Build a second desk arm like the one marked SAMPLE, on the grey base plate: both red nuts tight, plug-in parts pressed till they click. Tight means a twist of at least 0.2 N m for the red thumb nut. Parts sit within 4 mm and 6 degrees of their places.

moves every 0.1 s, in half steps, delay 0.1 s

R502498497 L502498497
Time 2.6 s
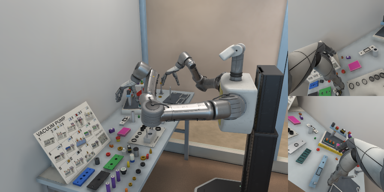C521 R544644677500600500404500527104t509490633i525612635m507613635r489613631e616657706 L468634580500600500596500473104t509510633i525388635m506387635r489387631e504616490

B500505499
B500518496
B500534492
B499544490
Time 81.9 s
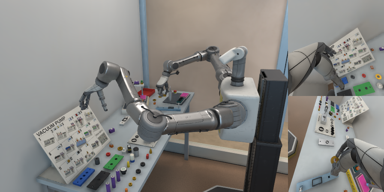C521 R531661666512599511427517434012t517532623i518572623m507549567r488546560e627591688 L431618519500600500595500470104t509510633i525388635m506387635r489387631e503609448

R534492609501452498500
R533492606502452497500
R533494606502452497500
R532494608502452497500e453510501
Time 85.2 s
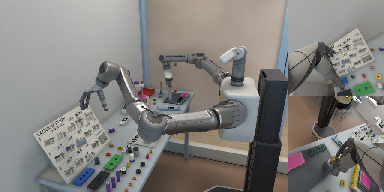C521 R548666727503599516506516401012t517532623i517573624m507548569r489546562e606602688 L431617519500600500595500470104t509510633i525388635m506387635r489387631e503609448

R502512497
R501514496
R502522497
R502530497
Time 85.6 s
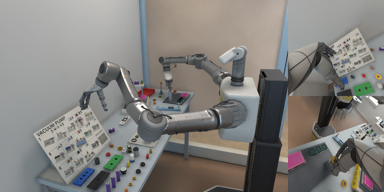C521 R547670727503599516506516401012t517532623i517573624m507548569r489546562e606604688 L431617519500600500595500470104t509510633i525388635m506387635r489387631e503609448

R502528497
R501518496
R502506497
hold
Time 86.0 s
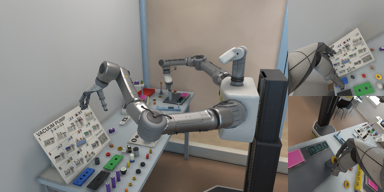C521 R547676727503599516506516401012t517532623i517572624m507548569r489546562e605606689 L431618519500600500595500470104t509510633i525388635m506387635r489387631e503609448

Rt501507498i501495498
Rt501508498i501494498r500500499
Rt501506498i501495498
Rt500502500i500498500
Rt500499500i500501500r500500501
Rr500500501
Rt500499500i500502500
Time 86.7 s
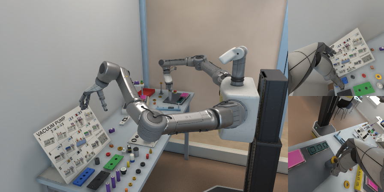C521 R548676727503599516506516401013t516531623i518573624m507548569r489546562e605606689 L431618519500600500595500470104t509510633i525388635m506387635r489387631e503609448

Rt500498500
Rt499496500i499504500
Rt499493500i499505500m500499503r500499503
Rm500499506r500498505
Ri500501500m500499508r500499506
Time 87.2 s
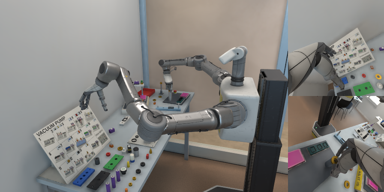C521 R548676727503599516506516401019t516527623i517577624m507548570r489546563e605606689 L431618519500600500595500470104t509510633i525388635m506387635r489387631e503609448

Ri500499500m500500507r500499505
R502486497r500499504
R502472497i500499500e491488496
R502450497m500500501e492480494
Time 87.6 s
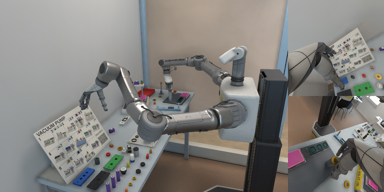C521 R548676727503599516506516401022t515524623i517578624m507547578r489544569e605606689 L431617519500600500595500470104t509510633i525388635m506387635r489387631e503609448

R499434497e487478494
R499432497
R502442497
R502460497
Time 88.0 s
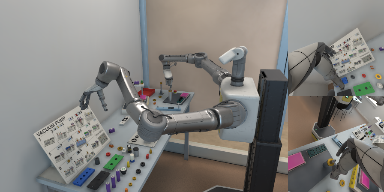C521 R547664727502599516506516401022t515524623i517577624m507547580r489544571e606601688 L431617519500600500595500470104t509510633i525388635m506387635r489387631e503609448

R502474497
hold
hold
hold
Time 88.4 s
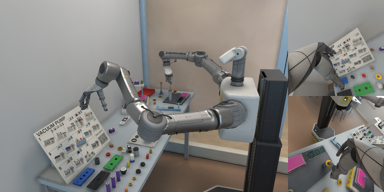C521 R548658727502599516506516401022t515524623i517577624m507547580r489544571e606599687 L431617519500600500595500470104t509510633i525388635m506387635r489387631e503609448

Ri500501501
Rt499495506i499509508
Rt496483511i498521511
Rt495472510i500529508
Rt496474504i501524502
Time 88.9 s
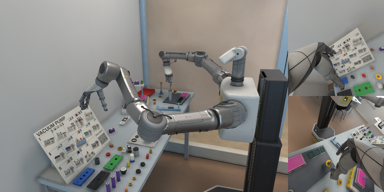C521 R548658727503599516506516401042t513513632i515594634m507547580r489544571e606599687 L431617519500600500595500470104t509510633i525388635m506387635r489387631e503609448

hold
Rt499493499
Rt499496499
hold
Rt500499500
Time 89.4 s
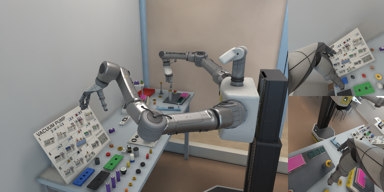C521 R548658727503599516506516401073t509490633i516613634m507547580r489544571e606599687 L431617519500600500595500470104t509510633i525388635m506387635r489387631e503609448

Re493516503
Re497526505
Re498532506
R501496498e494534505
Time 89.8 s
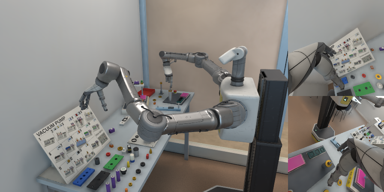C521 R548658726503599516506516401074t509489633i516613634m507547580r489544571e606601688 L431618519500600500595500470104t509510633i525388635m506387635r489387631e503609448

Re492536504
Re493536503
Re491534503
hold
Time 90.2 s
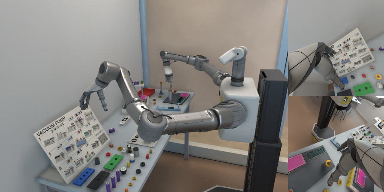C521 R548658727503599516506516401074t509490633i516613634m507547580r489544571e607608689 L431618519500600500595500470104t509510633i525388635m506387635r489387631e503609448

hold
R502498497
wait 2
R495496487500504500500t500501500i500494501
R486496471500510500500t501505501i500491502
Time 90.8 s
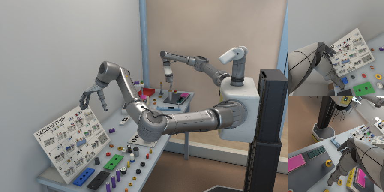C521 R548658727503599516506516401074t509490633i516613634m507547580r489544571e607610690 L431617519500600500595500470104t509510633i525388635m506387635r489387631e503609448

R472496449498516499500t501508501i500489501
R459496430498522499500t502510501i500490500
R448500413496532499500t501508500i499490499
R443504404496540499500i500490500
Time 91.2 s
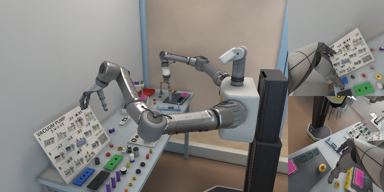C521 R542658718506599515496515401060t510497635i517600636m507547580r489544571e609610690 L431617519500600500595500470104t509510633i525388635m506387635r489387631e503609448

R439506402493540500500t501503499i500490500
R440506400493538500500t501506500i500489500
R440506400494538501500t501509500i500489500
R439506399494540501500t502510500i500489500e490502498
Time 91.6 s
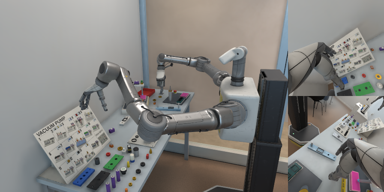C521 R529659698511599510469513406046t511504634i516586635m507547580r489544571e610611690 L431618519500600500595500470104t509510633i525388635m506387635r489387631e503609448

R439506399494540501500t502510500i500495500
R439506399494538501500t502510500i500496500
R439506399494538501500t502509500
R439506399494538501500t501508500
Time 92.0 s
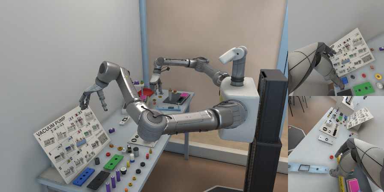C521 R516661677514599504444511418029t513517634i516578635m507547580r489544571e608612690 L431617519500600500595500470104t509510633i525388635m506387635r489387631e503609448

R440508397494538501500t500499500i500496500e465504490
R440506397496540502500t500504499i501492498m500500499r500500499
R439506399496540502500t500501500i500499500m500500501r500500501
R440506400496538502500t501504500
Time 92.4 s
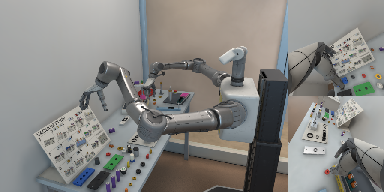C521 R504663656515599497423510436022t514522634i517573635m507547580r489544571e600612688 L431618519500600500595500470104t509510633i525388635m506387635r489387631e503609448

R440508400495538504500i499500500m500500501r500500501
R440508400495538504500t501508499i501492498m500500497r500500497
R439506399497540505500t500501500i500501500m500501500r500500499e433512470
R440506400497540505500r500500501e429514465
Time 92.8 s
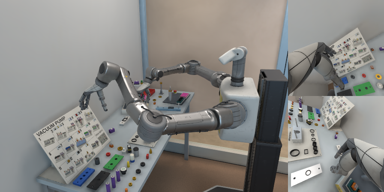C521 R491665636513599490409508459016t515527634i517571635m507547580r489544571e589615684 L431618519500600500595500470104t509510633i525388635m506387635r489387631e503609448

R442508398497538505500i499506501m500500502r500500502e425522460
R442508398497538505500e419526451
R442508398498540506500
R440510400498540506500
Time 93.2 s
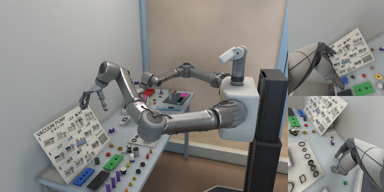C521 R478667615508598485401506486019t515526634i517575635m507547580r489544572e574618676 L431617519500600500595500470104t509510633i525388635m506387635r489387631e503608448

R439506399498538506500
R442508398497538505500
R442506398497538505500e416522403
R442506398498540506500e421516394
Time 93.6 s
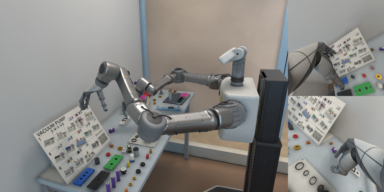C521 R465669594501598481401504514019t515526634i516575635m507547581r489544572e556624661 L431618519500600500595500470104t509510633i525388635m506387635r489387631e503609448

R442508398498540506500e425516384
R442510401498540506500e432516377
R443508404498538506500e439512370
R446512406498536506500e448512364
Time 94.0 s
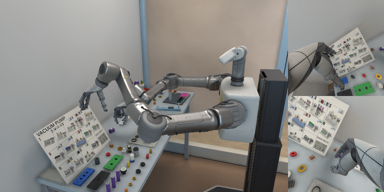C521 R452671573493598480409502541019t515526634i516575635m507547581r489544572e541626639 L431618519500600500595500470104t509510633i525388635m506387635r489387631e503609448

R453532414499534504500e463520367
R460548428501530506500
R473558452501520506500
R485554473501512506500
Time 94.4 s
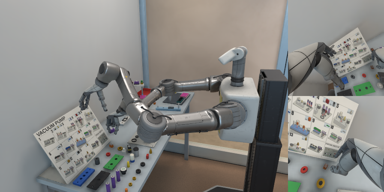C521 R441677555487597481421501561019t515526634i516575635m507547581r489544572e533629613 L431618518500600500595500470104t509510633i525388635m506387635r489387631e503609448

R496540492
R501526498
R503512502
hold
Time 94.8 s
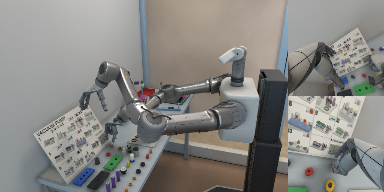C521 R438686552484597482424500565019t515526634i516575635m507547581r489544572e533635605 L431618519500600500595500470104t509510633i525388635m506387635r489387631e503609448

hold
R502498501
hold
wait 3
R505498503
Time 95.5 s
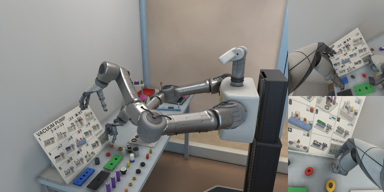C521 R438687552484597482424499565019t515526634i516575635m507547581r489544572e533636605 L431618519500600500595500470104t509510633i525388635m506387635r489387631e503609448

hold
R504498505
hold
hold
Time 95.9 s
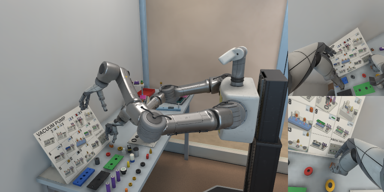C521 R438687552484597482424499565019t515526634i516575635m507547581r489544572e533636606 L431618519500600500595500470104t509510633i525388635m506387635r489387631e503609448

hold
R505506503498500499500
R505518503498498499500
R505530503
R505534503
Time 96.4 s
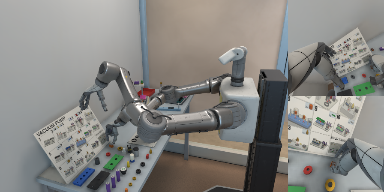C521 R439690552485597481423500564019t515526634i516575635m507547581r489544572e533637606 L431618519500600500595500470104t509510633i525388635m506387635r489387631e503609448

R504528501e501512491
R504518501
R503506499
hold
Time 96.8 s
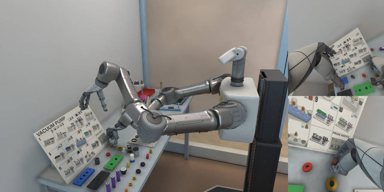C521 R439696553485597481423500564019t515526634i516575635m507547581r489544572e533640606 L431618519500600500595500470104t509510633i525388635m506387635r489387631e503609448

R503498502
R503498502
Rt500501500i500499500
Rt501505500i500496500
hold
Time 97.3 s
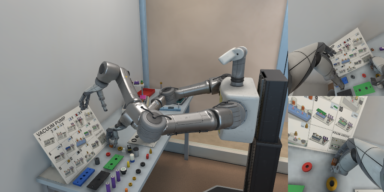C521 R439696553485597481423500564019t515526634i516575635m507547581r489544572e534640606 L431618519500600500595500470104t509510633i525388635m506387635r489387631e503609448

Ri500496500
Rt501503500i500496500
Ri500496500
Rt500503500i500495500
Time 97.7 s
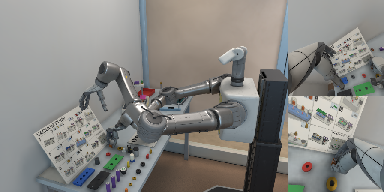C521 R439696553485597481423500564012t515531634i517571635m507547580r489544572e534640606 L431618519500600500595500470104t509510633i525388635m506387635r489387631e503609448

Rt500503500i500495500
Rt500505499i500494498
Rt502519494i503481493m500500497r500500497
Rt504532487i506470486
